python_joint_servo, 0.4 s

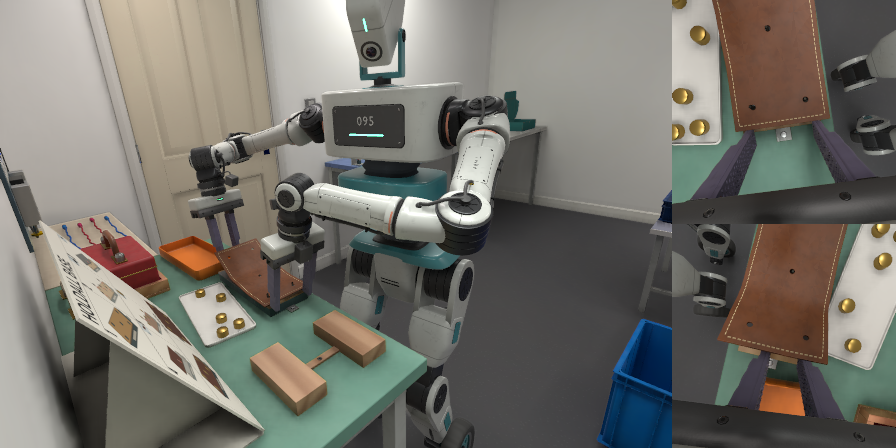R joints 45 71 -48 119 -96 87 -45, 383 -295 885, 3 18 -98, 100 -5 2, 36. L joints 65 16 -76 97 -108 86 -23, 406 -38 854, -4 -24 -97, -99 16 0, 76. Torso joints 366. Base. Camera 874 517 1281, -71 -62 -34, -63 77 -7
right.servo_j([0.782, 1.235, -0.843, 2.076, -1.680, 1.511, -0.778])
right.gripper.move(0.036)
left.servo_j([1.127, 0.278, -1.320, 1.690, -1.888, 1.507, -0.401])
left.gripper.move(0.076)
torso.move(0.366)
base.move(0.000, 0.000, 0.000)

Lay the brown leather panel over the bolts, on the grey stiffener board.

right.servo_j([1.004, 0.820, -0.984, 1.858, -1.891, 1.794, -0.780])
right.gripper.move(0.035)
left.servo_j([1.127, 0.274, -1.320, 1.683, -1.883, 1.505, -0.409])
